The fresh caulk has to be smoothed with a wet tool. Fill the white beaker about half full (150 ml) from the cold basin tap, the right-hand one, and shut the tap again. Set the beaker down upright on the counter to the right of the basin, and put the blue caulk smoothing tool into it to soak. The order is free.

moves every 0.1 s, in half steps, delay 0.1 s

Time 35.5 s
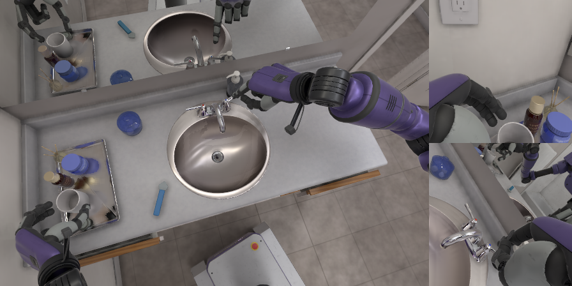C570 R550704356505600505429500570000t557637665i550686717m510571612r483565602l462565595e686672312 L379721261498577564600500504098t526481718i541356719m511356719r483430616l463432604e439741120

L499534523
L499526517
L501518513
L501510507
L501504503
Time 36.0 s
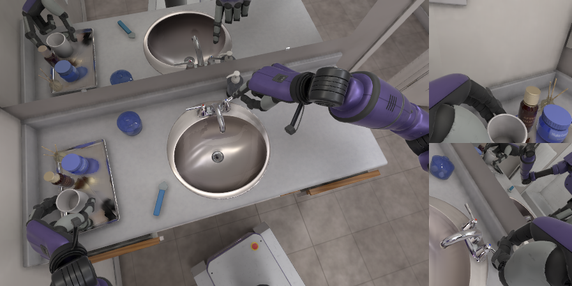C570 R550704356505600505429500570000t557637665i550686717m510571612r483565602l462565595e686672312 L379728266497577564600500504098t526481718i541356719m511356719r483430616l463432604e441742121

hold
hold
hold
Lt500495500i500505500m500505500
hold
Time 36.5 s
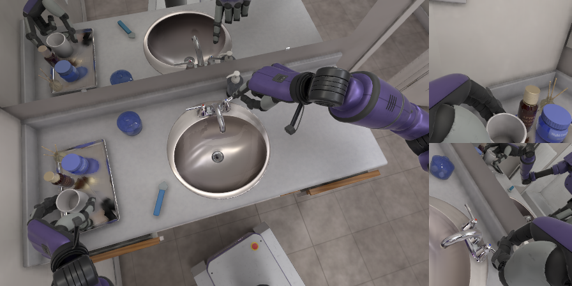C570 R550704356505600505429500570000t557637665i550686717m510571612r483565602l462565595e686672312 L379728266497577564600501504096t526479718i541357720m511357719r483430616l463432604e441743121

Lt500495500i500505500m500505500
Lt500496500i500505500m500505500
Lt500496500i500505500m500505500
Lt500496500i500505500m500505500
Lt500496500i500505500m500505500
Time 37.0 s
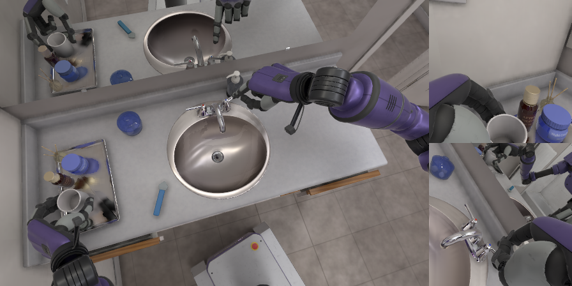C570 R550704356505600505429500570000t557637665i550686717m510571612r483565602l462565595e686672312 L379728266497577564600501504080t527472718i541366720m511366719r483430616l463432604e441743121

Lt500496500i500505500m500505500
Lt500501500i500505500m500505500
Lt500496500i500501500m500501500r500500499
Lt500489498i500503499m500502499r500499495l500499496
Lt501482498i500505499m500504499r500500495l501500495
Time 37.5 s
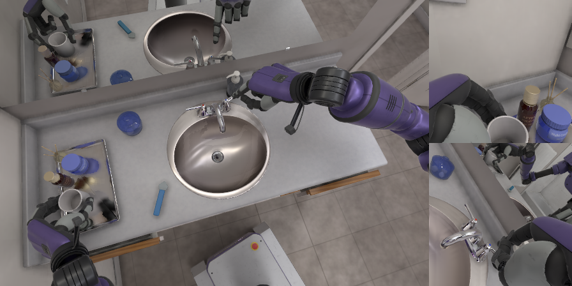C570 R550704356505600505429500570000t557637665i550686717m510571612r483565602l462565595e686672312 L379728266497577564600501504075t526470718i541369720m511369719r483429614l463431603e441743121

Lt501484498i499507499m500506498r500500495l501499496
Lt501484498i499509499m500509498r500500495l501499496
Lr500499495l501499496
Li499509499r500499495l501499496
Lr499499495l500499496
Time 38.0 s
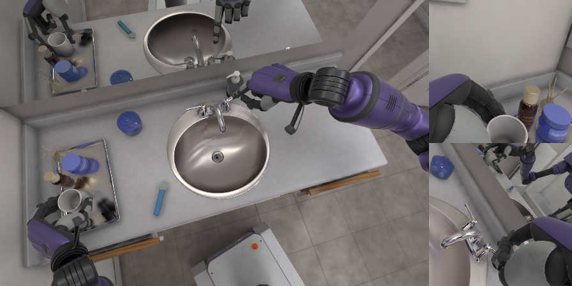C570 R550704356505600505429500570000t557637665i550686717m510571612r483565602l462565595e686672312 L379728266497577564600501504073t526469718i541369719m511369719r483429606l463430595e441743121

L503494499
L503490499r499499495l500499496
L506482500
L510474502r500498497l500499497
L521468507500502500500
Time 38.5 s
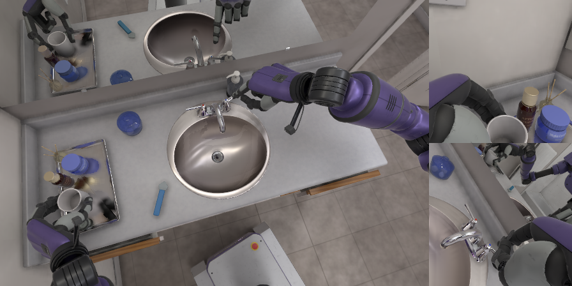C570 R550704356505600505429500570000t557637665i550686717m510571612r483565602l462565595e686672312 L380725266497577564600501504073t526469718i541370720m511369719r483428599l462428590e441742123

L532466511r499497499l500499499e493490538
L547468517500504500500e496492542
L560474523500506500500e506494544
L570482529498508499500e514498545
L578486532500510500500e517500542
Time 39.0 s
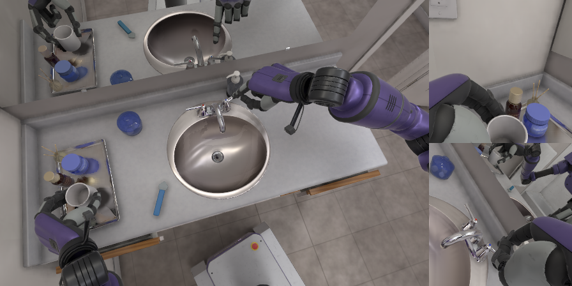C570 R550704356505600505429500570000t557637665i550686717m510571612r483565602l462565595e686671312 L393719272499577564600501501073t526469718i541370720m511369719r482425598l461427589e442742130

L585490535500512500500e519502538
L589494537501516498500e520502534
L592494538501518498500e519500534
L593498536501520498500e518500529
L596500540501522498500e518502529
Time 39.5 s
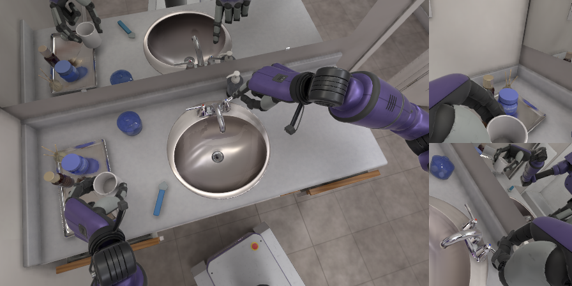C570 R550704356505600505429500570000t557637665i550686717m510571612r483565602l462565595e686672312 L417718282507577563599501488073t526469718i541370720m511369719r482425598l461427589e448743138

L598500540501524498500e518500529
L598500540501524498500e517500531
L596498540501524498500e519498532
L596498540501524498500e519498532
L598498540502524496500t502484498r500499499e493486527
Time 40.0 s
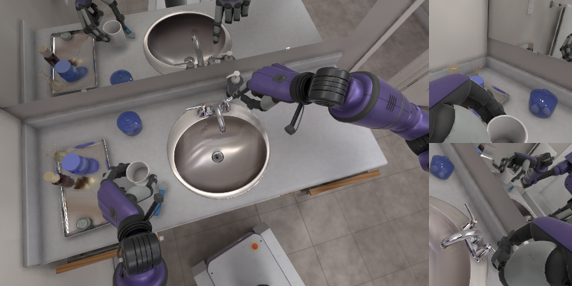C570 R550704356505600505429500570000t557637665i550686717m510571612r483565602l462565595e686672312 L443718293519578560595501469073t526469718i541370720m511369719r482425598l461427589e454743145

L598500540502522496500e472478525
L594500541501522498500e486482529
L596500540501524498500e501488533
L598496540502524496500e479476535
L596500540502522496500e479474535
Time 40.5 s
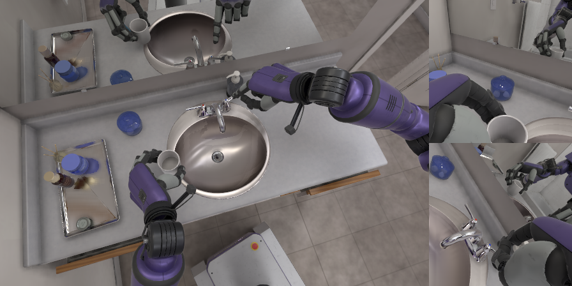C570 R550704356505600505429500570000t557637665i550686717m510571612r483565602l462565595e686672312 L470719304531578555587501451073t527469718i541370720m511369719r482425598l461427589e450738153

L594500541503522499500e476470538
L595506537501522498500e477472536
L588512532501518498500e489478532
L581522529502514496500e485478526
L576532525e490482520
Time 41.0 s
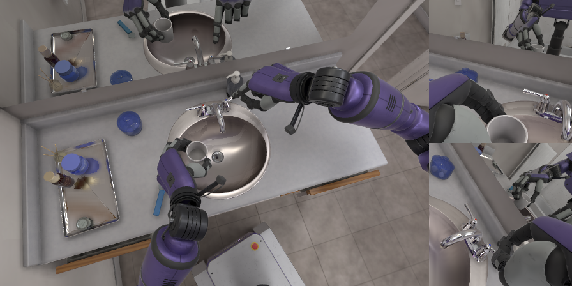C570 R550704356505600505429500570000t557637665i550686717m510571612r483565602l462565595e686672312 L495723314539578549578501438073t527469718i541370720m511369719r482425598l461427589e447732163

L568544519502504496500e485482515
L563550515e498494510
R500500500 L551554512501502498500e514506503
R498502504 L543552511e524514499
R496506509 L531544515
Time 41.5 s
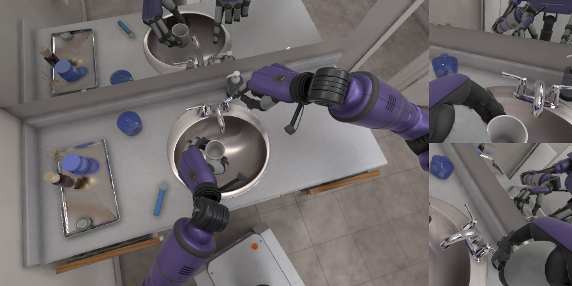C570 R550704356505600505429500570000t557637665i550686717m510571612r483565602l462565595e686672312 L510736319540577549577500436073t527469718i541370720m511369719r482425598l461427589e449731165

R494510515 L518538520
R491514522 L509526530
R489518526 L506516537
R487518527 L508504544
R487518527 L509498547e514482538
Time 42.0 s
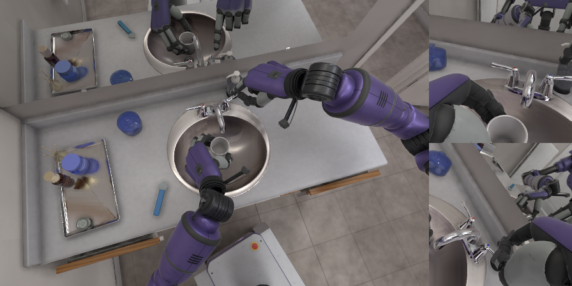C570 R547709363506600504429501570000t557637665i550686717m510571612r483565602l462565595e682673312 L514743328541577548577499436073t527469718i541370720m511369719r482425598l461427589e454732170

R489516526 L506496544
R492514520 L504494536
R492508514 L503496525
R494504508 L500496515
R497500503 L499496508
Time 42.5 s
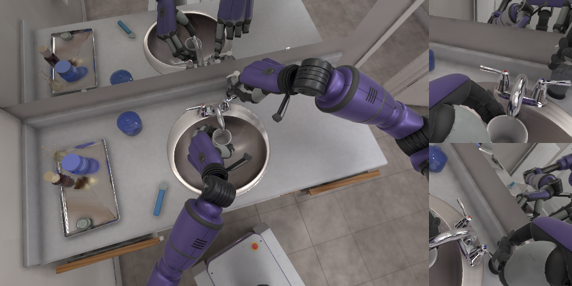C570 R545713368505600504429501570000t557637665i550686717m510571612r483565602l462565595e680674313 L516743337541577548577499436073t527469718i541370720m511369719r482425598l461427589e458728176

hold
hold
hold
L501496498502500501500
hold
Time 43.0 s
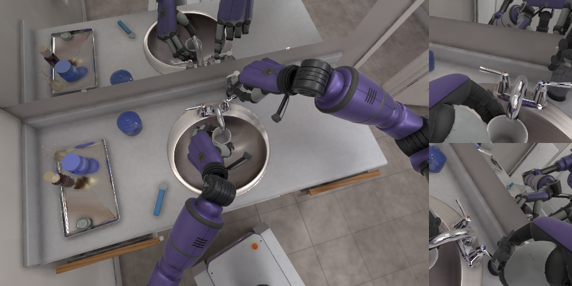C570 R545713369505600505429500570000t557637665i550686717m510571612r483565602l462565595e680675312 L515743337541577549577500436073t527469718i541370720m511369719r482425598l461427589e458729176

R501500498
R501506498
R503514499
R503522499
R503528499
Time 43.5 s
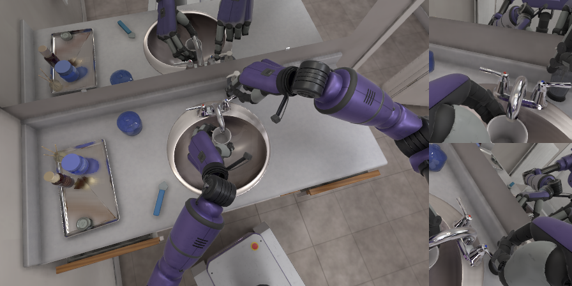C570 R545716369505600505429500570000t557637665i550686717m510571612r483565602l462565595e680676312 L515743337541577549577500436073t527469718i541370720m511369719r482425598l461427589e458729176

R502532496
R503530497
R505526498
R510518496
R514510493
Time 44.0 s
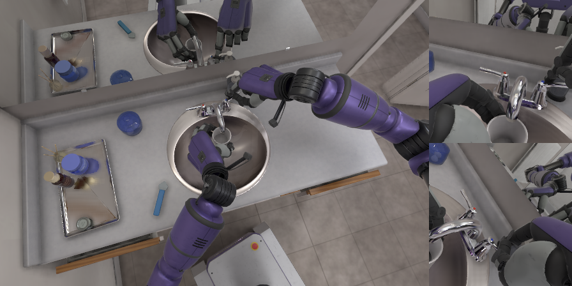C570 R546724369505600505429500570000t557637665i550686717m510571612r483565602l462565595e682679310 L515743337541577549577500436073t527469718i541370720m511369719r482425598l461427589e458729176

R516502492i500506497
R519500491i500505496
R520500489i500504496
R519500486i501502496
R517498485i501502496
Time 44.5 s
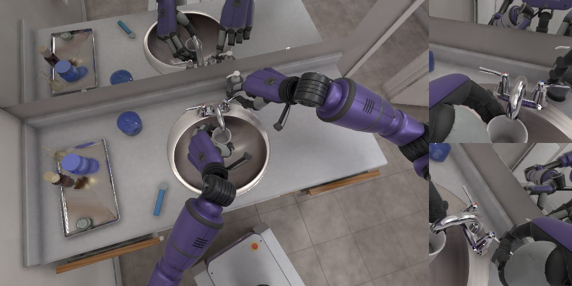C570 R550725367504600505429499570000t557637665i550697710m510571612r483565602l462565595e687680309 L515743337541577549577500436073t527469718i541370720m511369719r482425598l461427589e458729176

R515496485i500496499
R512494486i500491502
R511492489i499485505e494496504
R508490492i500486506
R508484497i499480507
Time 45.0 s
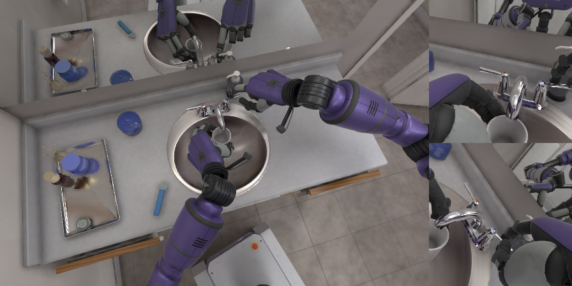C570 R552724365505600505430500571000t557637665i551702706m510571612r483565602l462565595e689679309 L515743337541577549577500436073t527469718i541370720m511369719r482425598l461427589e458729176

R507476499i500485507
R505468498i500485507
R507464494i500488506
R506462490i500494503
R505464483i500502500
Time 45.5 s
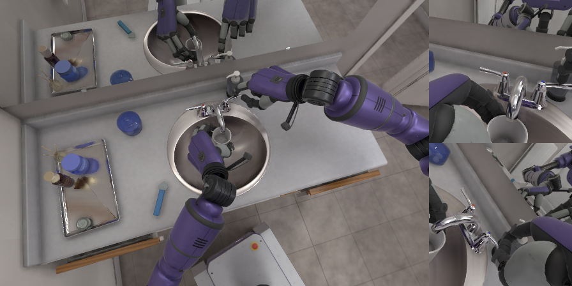C570 R553717365504600505429499570000t557637665i550685714m510571612r483565602l462565595e690676309 L515743337541577549577500436073t527469718i541370720m511369719r482425598l461427589e458729176

R505472472i500506498
R506486459i500506498
R508498456
R506508459
R504516469
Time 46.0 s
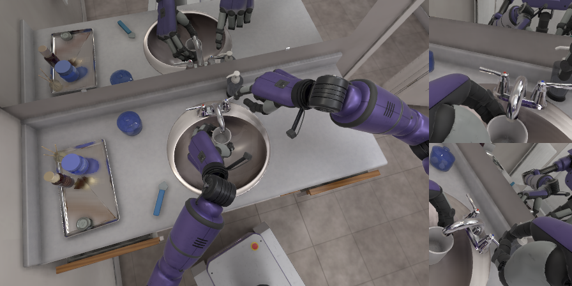C570 R555714356504600506429499570000t557637665i551692712m510571612r483565602l462565595e693676309 L515743337541577549577500436073t527469718i541370720m511369719r482425598l461427589e458729176

R503526482
R504534491
R502534496
R501530498
R501520498
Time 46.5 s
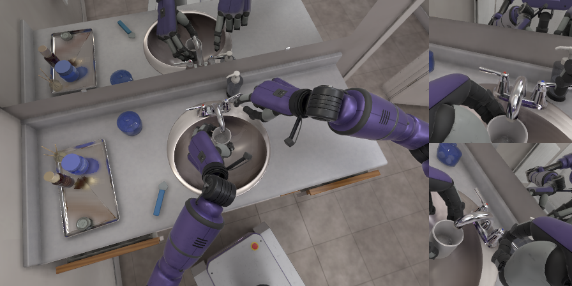C570 R555722353505600505429500570000t557637665i551692712m510571612r483565602l462565595e694679307 L515743337541577549577500436073t527469718i541370720m511369719r482425598l461427589e458729176

R501512498e488506502
hold
R501498498
hold
hold
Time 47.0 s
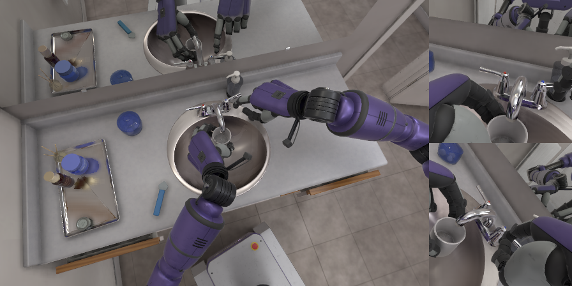C570 R555724353505600505429500570000t557637665i551692712m510571612r483565602l462565595e694679307 L515743337541577549577500436073t527469718i541370720m511369719r482425598l461427589e458729176

hold
hold
hold
hold
hold
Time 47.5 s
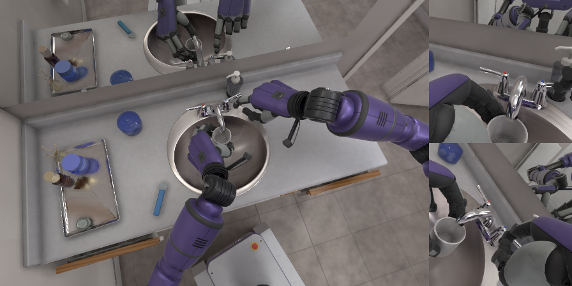C570 R555724353505600505429500570000t557637665i551692712m510571612r483565602l462565595e694679307 L515743337541577549577500436073t527469718i541370720m511369719r482425598l461427589e458729176

hold
hold
hold
hold
hold
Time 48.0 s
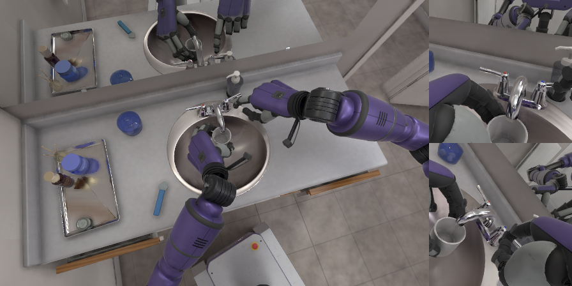C570 R555724353505600505429500570000t557637665i551692712m510571612r483565602l462565595e694679307 L515743337541577549577500436073t527469718i541370720m511369719r482425598l461427589e458729176

hold
hold
hold
hold
hold
